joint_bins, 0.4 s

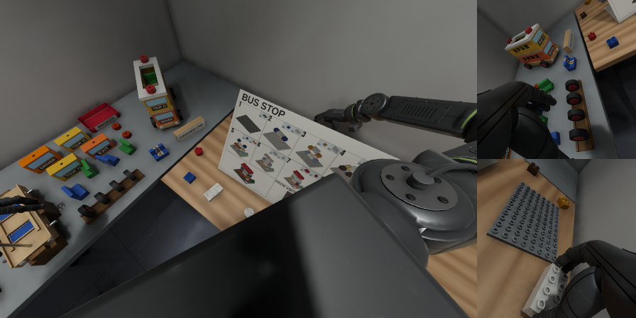R joints 73 105 -105 97 120 -27 -45, 352 -545 46, 0 0 -100, 97 24 0, 58, tips 13 6 105, 20 76 106, 6 76 105, -8 33 49, -18 34 44. L joints 127 110 -118 126 99 -68 -23, 359 372 192, 0 0 -100, -76 64 0, 81, tips 13 10 103, 18 -89 104, 3 -90 105, -11 -90 102, -24 -88 86. Torso joints 665. Base. Camera 111 -30 559, 45 -23 -86, -45 -90 0

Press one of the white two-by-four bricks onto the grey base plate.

130 79 144 107 115 110 133 135 128 128 128 128 129 127 128 128 128 128 129 127 128 129 127 128 128 128 128 128 128 128 255 128 128 128 128 128 128 128 128 128 128 128 128 128 128 128 128 128 128 128
